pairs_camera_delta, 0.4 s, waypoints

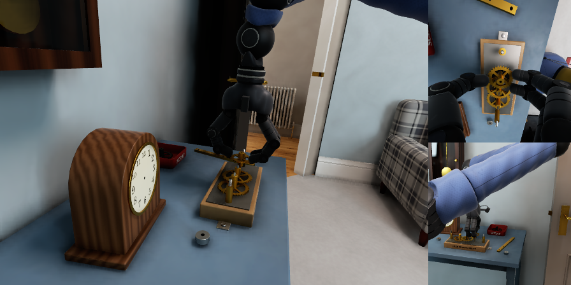R 63 36 606, -8 94 34, 97 16 -20, 39, tips 0 -31 159, 15 31 160, -15 30 160. Base. Camera 299, 7 -95 -32

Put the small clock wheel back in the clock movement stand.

position x=-1 y=+8 z=+3 grip=-15 thumb thumb_x=+0 thumb_y=+4 thumb_z=-1 index index_x=+0 index_y=-3 index_z=-1 middle middle_x=+0 middle_y=-3 middle_z=-1 | base forward=+0 left=+0 turn_left=+0.0
